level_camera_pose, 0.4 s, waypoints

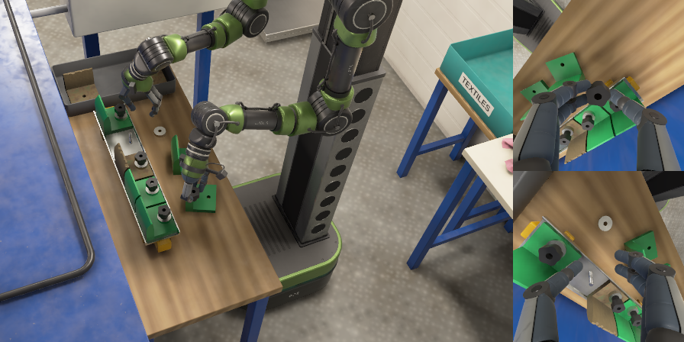R -184 1449 1336, 11 99 -2, 97 -11 -20, 46, tips 0 -32 146, 12 31 147, -12 31 147. L -14 1421 1020, 0 100 0, -39 0 -92, 25, tips 0 22 145, 12 -19 146, -12 -20 146. Base. Camera 2438, 9 79 61, 99 -11 0
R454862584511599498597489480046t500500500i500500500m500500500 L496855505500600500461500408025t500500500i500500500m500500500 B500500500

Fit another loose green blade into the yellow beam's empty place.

R480869562512599502598487515046 L496855505500600500461500408010t500478492i500519493m500519492
